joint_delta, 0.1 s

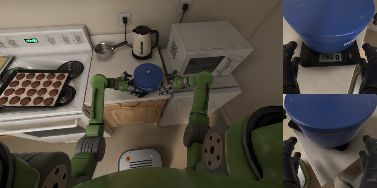R joints 26 -28 85 38 83 -106 42, 539 -205 63, 42 64 -64, 84 -55 0, 126, tips 19 -74 147, 18 74 147, -18 74 147, -18 -74 147. L joints -4 -16 55 67 71 -95 60, 552 -5 63, 32 -69 -65, -91 -42 0, 126, tips 18 74 147, 18 -74 147, -18 -74 147, -18 74 147. Torso joints 769. Camera 101 -8 690, 51 -5 -86, -10 -99 0

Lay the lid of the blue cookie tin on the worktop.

R503492508504503494504500t500499501i500499500m500500500r500500500 L501497509503503491509500t500498500i500502500m500502500r500499500
